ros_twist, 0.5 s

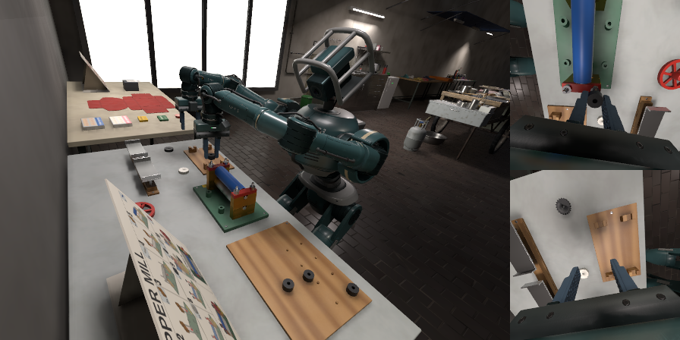R 427 -380 160, 0 -1 -100, -100 1 0, 55. L 456 -107 150, 0 0 -100, 98 -18 0, 26. Base. Camera 790 593 522, -53 -70 -48, -82 56 11

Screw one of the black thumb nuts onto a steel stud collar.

right_twist: {linear: {x: 0.000, y: 0.000, z: 0.000}, angular: {x: 0.00, y: 0.00, z: 0.00}}
right_gripper: {position: 0.055}
left_twist: {linear: {x: -0.001, y: 0.001, z: -0.014}, angular: {x: 0.00, y: 0.00, z: 0.00}}
left_gripper: {position: 0.000}
cmd_vel: {linear: {x: 0.000, y: 0.000}, angular: {z: 0.000}}
